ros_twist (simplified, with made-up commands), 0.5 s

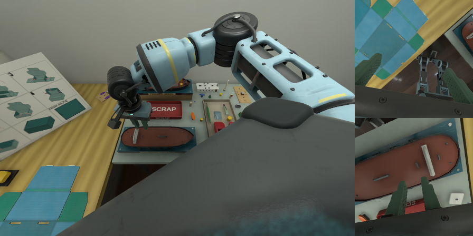R 463 -52 106, -2 0 -100, 64 77 -1, 26. L 399 298 402, 0 0 -100, 0 -100 0, 110. Base. Head -32 54. Camera 168 -38 518, 49 -31 -81, -54 -84 0

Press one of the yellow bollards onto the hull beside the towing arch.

right_twist: {linear: {x: -0.058, y: -0.260, z: -0.019}, angular: {x: 0.00, y: -0.01, z: -1.07}}
right_gripper: {position: 0.026}
left_twist: {linear: {x: 0.000, y: 0.000, z: 0.000}, angular: {x: 0.00, y: 0.00, z: 0.00}}
left_gripper: {position: 0.110}
cmd_vel: {linear: {x: 0.000, y: 0.000}, angular: {z: 0.000}}
head: {pan: 0.00, tilt: 0.00}
